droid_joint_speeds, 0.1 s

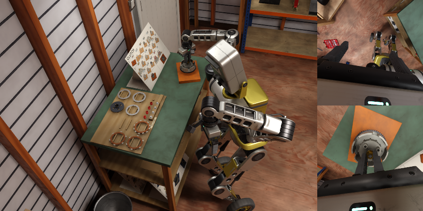R joints 81 137 -88 107 96 -85 -140, 83 -599 121, 0 1 -100, 94 33 0, 16. L joints 7 142 28 94 -31 109 -154, 283 287 466, 0 0 -100, 0 -100 0, 110. Torso joints 369. Base. Camera 573 967 1527, -10 -66 -75, -96 26 -10

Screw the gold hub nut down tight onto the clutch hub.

[-0.07, 0.01, 0.00, -0.01, 0.06, 0.07, 1.10, 1.00, 0.00, 0.00, 0.00, 0.00, 0.00, 0.00, 0.00, 0.00, 0.000, 0.000, 0.000, 0.00]
